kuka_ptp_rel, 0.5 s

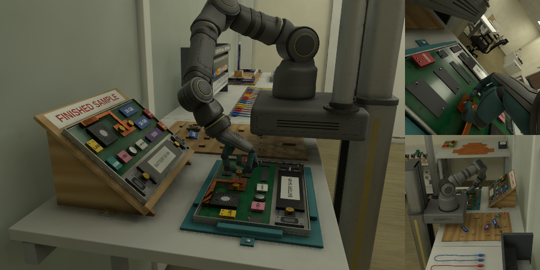R joints -23 64 47 94 -13 55 -114, 179 360 795, 1 2 -100, -100 0 -1, 5, tips 15 26 91, 15 49 92, 5 37 53. Torso joints 557. Base. Camera 91 1098 1124, 22 -93 -30, -97 -23 -1

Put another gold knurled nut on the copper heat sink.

PTP_REL {A1 0.12, A2 -0.09, A3 0.01, A4 0.20, A5 0.01, A6 -0.06, A7 -0.03}
GRIP(0.0)
